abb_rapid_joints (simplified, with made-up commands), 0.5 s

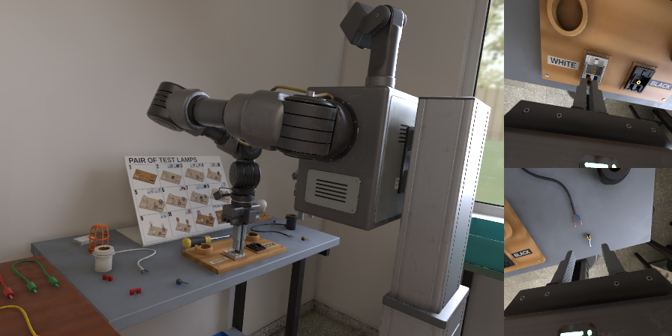R joints 104 39 -120 137 -68 -7 7, 372 -264 96, 0 0 -100, -7 -100 0, 50. L joints 95 8 -113 125 -68 -8 23, 368 88 57, 0 0 -100, -1 -100 0, 7. Torso joints 744. Base. Camera -284 787 403, 66 -74 -12, -73 -67 9
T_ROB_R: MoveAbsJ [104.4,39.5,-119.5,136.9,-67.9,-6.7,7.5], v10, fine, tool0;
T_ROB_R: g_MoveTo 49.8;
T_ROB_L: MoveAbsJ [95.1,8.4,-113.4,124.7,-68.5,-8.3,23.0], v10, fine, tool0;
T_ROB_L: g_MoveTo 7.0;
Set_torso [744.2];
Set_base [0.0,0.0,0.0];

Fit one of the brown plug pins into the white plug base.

T_ROB_L: MoveAbsJ [94.3,8.5,-113.9,124.2,-68.3,-9.1,22.4], v10, fine, tool0;
T_ROB_L: g_MoveTo 0.0;
